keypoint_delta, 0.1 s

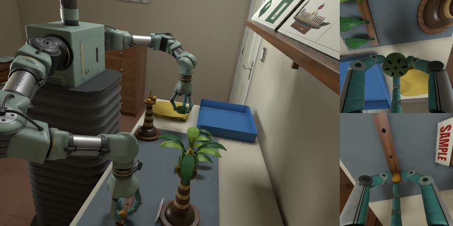R -87 606 535, 0 100 0, 60 0 -80, 26, tips 0 -20 147, 18 10 147, -18 11 147. L 113 508 1129, 1 100 0, -98 1 -21, 54, tips 0 34 146, 32 -18 146, -30 -17 146. Base. Camera 648, 4 43 90, 100 -10 0

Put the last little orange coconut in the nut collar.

R499504500507501493496501508t500505500i495497500m505497500 L500500500514499503485500497t500495499i494503498m506504499 B500500500
